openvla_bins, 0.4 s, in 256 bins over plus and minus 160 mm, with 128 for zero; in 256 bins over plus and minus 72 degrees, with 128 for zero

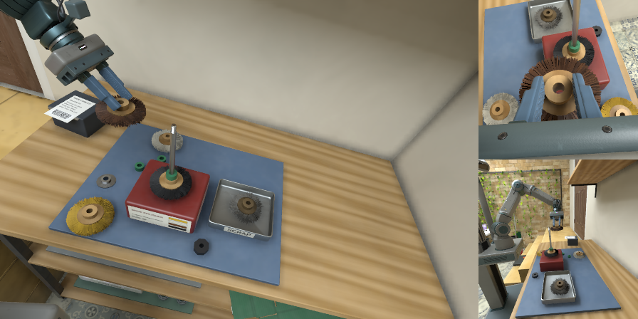R -252 -127 522, 55 71 45, -26 65 -71, 31. Camera 605, 22 -68 -70

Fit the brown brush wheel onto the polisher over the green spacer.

178 122 77 130 124 124 49
